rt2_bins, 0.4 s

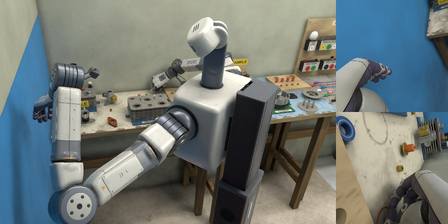R 656 -495 0, 50 -18 -85, 34 94 0, 0, tips 18 39 105, 20 52 107, 6 43 67, -10 41 60, -21 40 53. L 366 389 339, 0 0 -100, -100 4 0, 96, tips 15 12 123, 21 -106 124, 4 -106 125, -13 -107 122, -28 -104 102. Base. Camera -361 863 879, 48 -71 -52, -82 -58 3

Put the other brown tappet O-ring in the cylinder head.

0 128 128 132 128 128 128 255 128 128 128 128 127 128 128 128 127 128 128 127 128 128 127 128 128 128 128 128 128 0 128 128 128 128 128 128 128 128 128 128 128 128 128 128 128 128 128 128
